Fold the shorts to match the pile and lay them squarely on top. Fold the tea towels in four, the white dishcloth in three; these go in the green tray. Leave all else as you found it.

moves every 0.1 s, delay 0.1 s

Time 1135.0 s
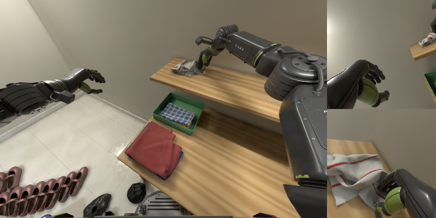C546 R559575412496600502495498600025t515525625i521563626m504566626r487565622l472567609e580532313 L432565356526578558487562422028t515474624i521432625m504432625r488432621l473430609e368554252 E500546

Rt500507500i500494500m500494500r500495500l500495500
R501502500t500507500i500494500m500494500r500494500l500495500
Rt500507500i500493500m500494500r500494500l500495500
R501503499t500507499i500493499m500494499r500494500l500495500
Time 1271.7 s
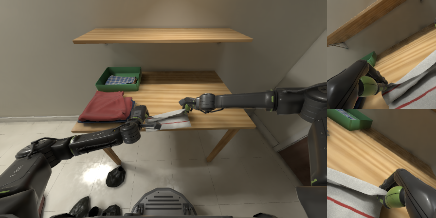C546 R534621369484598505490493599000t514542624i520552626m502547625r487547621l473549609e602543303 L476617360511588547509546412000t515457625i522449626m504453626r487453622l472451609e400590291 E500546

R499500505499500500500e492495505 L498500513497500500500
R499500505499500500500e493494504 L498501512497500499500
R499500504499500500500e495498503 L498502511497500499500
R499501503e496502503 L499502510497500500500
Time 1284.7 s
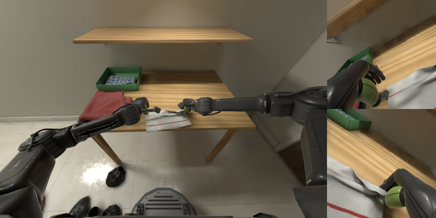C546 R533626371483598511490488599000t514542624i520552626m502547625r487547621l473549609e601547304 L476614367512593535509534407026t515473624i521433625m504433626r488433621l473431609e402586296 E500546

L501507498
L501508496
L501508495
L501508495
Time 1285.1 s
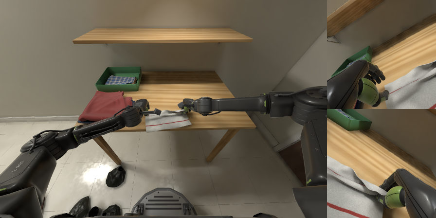C546 R533626371483598511490488599000t514542624i520552626m502547625r487547621l473549609e601547304 L477617366512593535509534407026t515473624i521433625m504433626r488433621l473431609e402588295 E500546

L501508495
L501508494
L501507494
L500506494
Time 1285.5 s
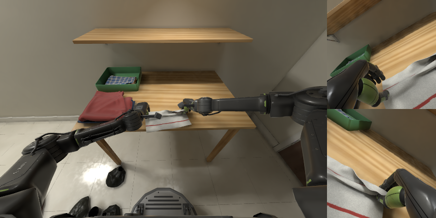C546 R533626371483598511490488599000t514542624i520552626m502547625r487547621l473549609e601547304 L477621364512593535509534407026t515473624i521433625m504433626r488433621l473431609e403590293 E500546

L500505493e498500499
L501504493
L501503494
hold
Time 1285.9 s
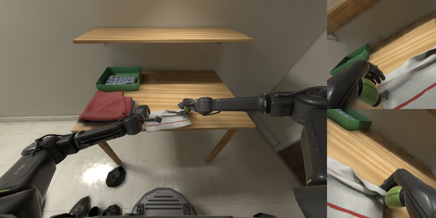C546 R533626371483598511490488599000t514542624i520552626m502547625r487547621l473549609e601547304 L478624361512593535509534407026t515473624i521433625m504433626r488433621l473431609e402590293 E500546

hold
hold
hold
hold
hold
L499499500
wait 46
L500498500t500502500i500498500m500498500r500498500l500498500
L500493503497499501500t500509500i500491500m500491500r500491500l500490500
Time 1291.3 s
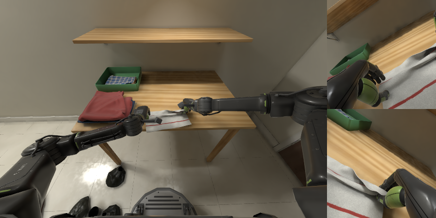C546 R533626371483598511490488599000t514542624i520552626m502547625r487547621l473549609e601547304 L478624361512593535509534407026t515474624i521433625m504433626r488433621l473431609e402590293 E500546

L500488506494498502500r500491500l500491500
L499489509493498502500
L499491512492498503500
L497494516491498503500
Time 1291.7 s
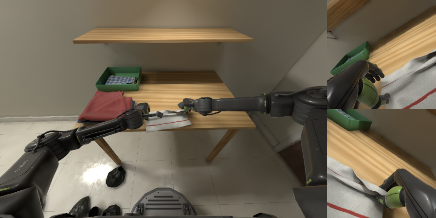C546 R533626371483598511490488599000t514542624i520552626m502547625r487547621l473549609e601547304 L477621364509596527511526404043t515482624i521424625m504424626r488424621l473422609e405587298 E500546

L496497518490498503500
L495498518490498503500
L496498518490499502500
L497501515492499502500
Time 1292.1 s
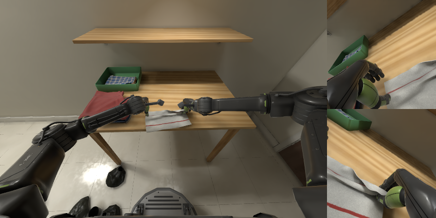C546 R533626371483598511490488599000t514542624i520552626m502547625r487547621l473549609e601547304 L475620372504599512513511402043t515482624i521424625m504424626r488423621l473422609e411582303 E500546

L498505511495500501500
L498509508496500501500
L498511505497500501500
L499507502499500500500
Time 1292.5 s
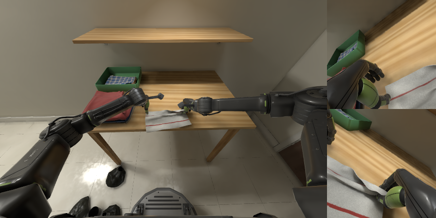C546 R533626371483598511490488599000t514542624i520552626m502547625r487547621l473549609e601547304 L474623377502600503513502401043t515482624i521424625m504424626r488423621l473422609e414582305 E500546

hold
hold
hold
hold
hold
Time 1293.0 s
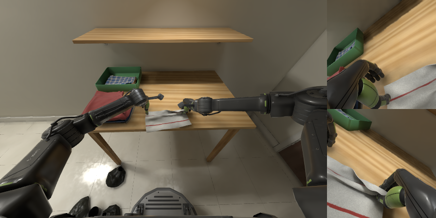C546 R533626371483598511490488599000t514542624i520552626m502547625r487547621l473549609e601547304 L474624377502600502513502401043t515482624i521424625m504424626r488423621l473422609e414582305 E500546

hold
L501501502500501500500e501497502
L501503504501502500500
L501504504501502500500
L502504503501502500500
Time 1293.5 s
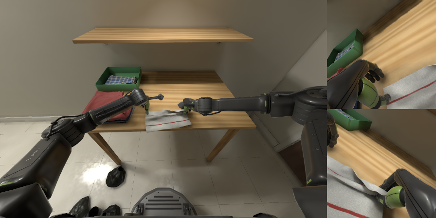C546 R533626371483598511490488599000t514542624i520552626m502547625r487547621l473549609e601547304 L475626379502600503511503401043t515482624i521424625m504424626r488423621l473422609e415582306 E500546

L501502502
hold
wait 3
L500500499
L500501499
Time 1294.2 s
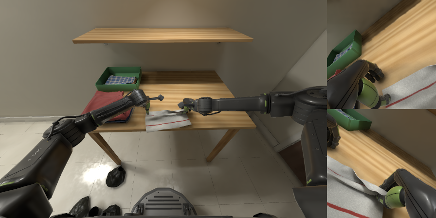C546 R533626371483598511490488599000t514542624i520552626m502547625r487547621l473549609e601547304 L475627379502600504510503401043t515482624i521424625m504424626r488423621l473422609e415582306 E500546

L500502499
L499502499
L499503499
hold
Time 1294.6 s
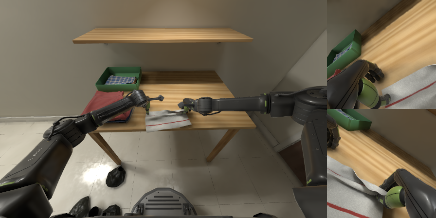C546 R533625371483598511490488599000t514542624i520552626m502547625r487547621l473549609e601547305 L475627380502600503510503401043t515482624i521424625m504424626r488423621l473422609e415583306 E500546

hold
hold
Lt500500501
L499503499
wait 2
L499504499t500498500i500501500m500502500r500501500
Lt500494500i500505500m500506500r500505500l500504500
hold
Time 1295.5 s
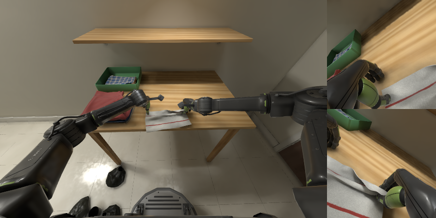C546 R533626372483598511490488599000t514542624i520552626m502547625r487547621l473549609e601547305 L475627380502600503510503401042t515482625i521425625m504426626r488425622l473422609e415583306 E500546

L499503499i500504500m500506499r500505500l500504500
Lt501494499i500504500m500506499r500505500l500504500
Lt501494499i500504500m500505500r500505500l500504500
Lt501494499i500504500m500504500r500505500l500505500
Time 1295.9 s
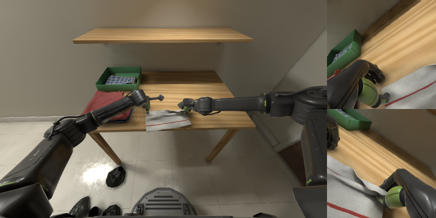C546 R533626372483598511490488599000t514542624i520552626m502547625r487547621l473549609e601547305 L475627380502600503510503401030t515477624i521431625m504434625r488432621l472428609e416583306 E500546

Lt500496500i500504500m500504500r500505500l500505500
Lt500496500i500504500m500505500r500505500l500505500
Li500504500r500505500l500505500
Lt500496500i500504500m500505500r500505500l500506500
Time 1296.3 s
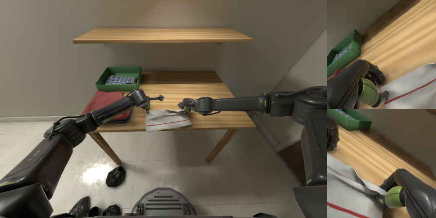C546 R533626371483598511490488599000t514542624i520552626m502547625r487547621l473549609e601547305 L475627380502600503510503401022t514474624i521436625m504439625r488438622l472434609e415583306 E500546

Lt501496500i500504500m500505500r500505500l500506500
Lt501495500i500504500m500505500r500505500l500506500
Lt501495500i500505500m500505500r500505500l500506500
Lt500495500i500505500m500505500r500505500l500506500
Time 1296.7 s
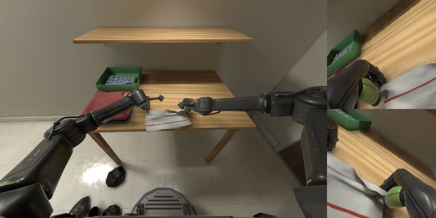C546 R533626371483598511490488599000t514542624i520552626m502547625r487547621l473549609e601547305 L475627380502600503510503401012t515470624i521441625m504445625r488444622l472442610e415583306 E500546

Lt500495500i500505500m500505500r500505500l500506500
Lt500495500i500505500m500505500r500505500l500506500
Lt500495500i500505500m500505500r500505500l501506500
Lt500494500i500505500m500504500r500505500
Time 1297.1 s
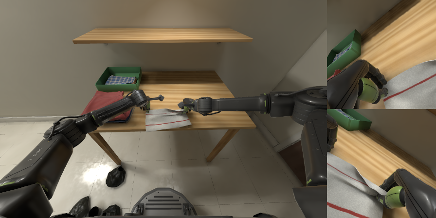C546 R533626371483598511490488599000t514542624i520552626m502547625r487547621l473549609e601547305 L475627380502600504510503401003t514466625i521447626m504450626r488450622l472449610e415583306 E500546

Lt501493500i500506499
Lt501495499i500502499
Lt502484495i499508497m501506497
Lt503473489i498512495m501509495
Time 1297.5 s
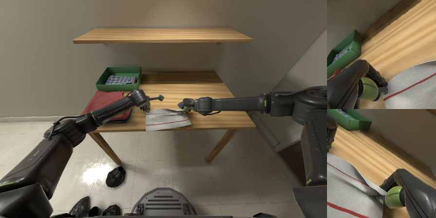C546 R533626372483598511490488599000t514542624i520552626m502547625r487547621l473549609e601547305 L475627380502600504510503401000t515463625i521454624m504451626r488453622l473452610e415583306 E500546

Lt503469486i498513494m501510494
hold
hold
L499503499
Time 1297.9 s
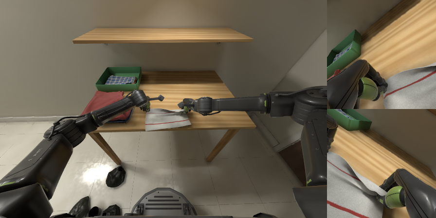C546 R533626371483598511490488599000t514542624i520552626m502547625r487547621l473549609e601547304 L475627380502600504510504401000t513459624i522455624m502453625r488453622l473452610e415583306 E500546

hold
hold
hold
hold
L499504499
hold
L499503498
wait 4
L499504499
hold
hold
hold
L499503498
hold
hold
